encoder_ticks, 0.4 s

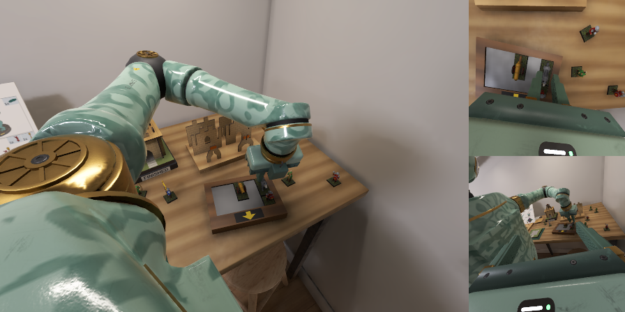R joints 34 44 -6 126 -73 86 -62, 352 -135 1144, -18 98 -7, 98 17 -12, 110. L joints 95 64 -95 130 -150 118 94, 407 315 924, 12 27 -96, 92 -38 1, 19. Torso joints 289. Base. Head 55 43. Camera 134 67 1329, 42 59 -68, 81 -58 0
2437,2552,1984,3479,1218,3024,1346,110,3133,2779,967,3530,346,3391,3118,19,289,0,0,2048,2668,2539

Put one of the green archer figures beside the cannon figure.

2438,2552,1983,3479,1217,3024,1346,110,3264,2808,996,3492,427,3475,2914,33,289,0,0,2048,2668,2539
